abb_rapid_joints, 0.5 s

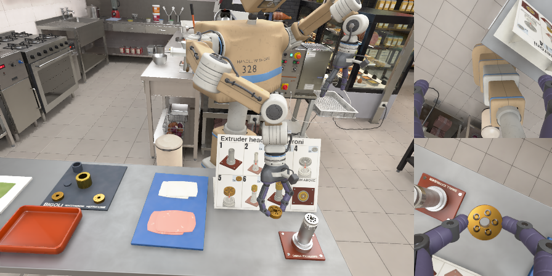R joints 92 32 -112 69 -59 -7 -127, 557 -345 199, 33 -9 -94, -25 -97 0, 36, tips 0 -24 146, 0 28 146. L joints 136 5 -118 88 -70 46 -100, 394 118 436, 0 0 -100, 0 -100 0, 126, tips 0 75 146, 0 -74 147. Torso joints 686. Base. Camera 836 -847 766, -67 53 -53, 59 80 6
T_ROB_R: MoveAbsJ [92.5,32.1,-112.1,69.3,-58.8,-7.2,-126.8], vmax, fine, tool0;
T_ROB_R: g_MoveTo 35.5;
T_ROB_R: Set_thumb [0.0,-24.2,145.7];
T_ROB_R: Set_index [0.0,27.9,146.0];
T_ROB_L: MoveAbsJ [135.7,4.7,-117.5,87.6,-69.5,46.1,-99.9], vmax, fine, tool0;
T_ROB_L: g_MoveTo 126.1;
T_ROB_L: Set_thumb [0.0,74.6,146.0];
T_ROB_L: Set_index [0.0,-74.1,146.5];
Set_torso [686.4];
Set_base [0.0,0.0,0.0];

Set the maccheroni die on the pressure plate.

T_ROB_R: MoveAbsJ [92.5,32.2,-112.1,69.4,-58.7,-7.2,-126.9], vmax, fine, tool0;
T_ROB_R: g_MoveTo 20.9;
T_ROB_R: Set_thumb [0.0,-6.6,139.7];
T_ROB_R: Set_index [0.0,2.2,137.1];
T_ROB_L: MoveAbsJ [135.7,4.5,-117.6,87.4,-69.6,46.2,-99.9], vmax, fine, tool0;
Set_base [22.4,38.7,7.5];
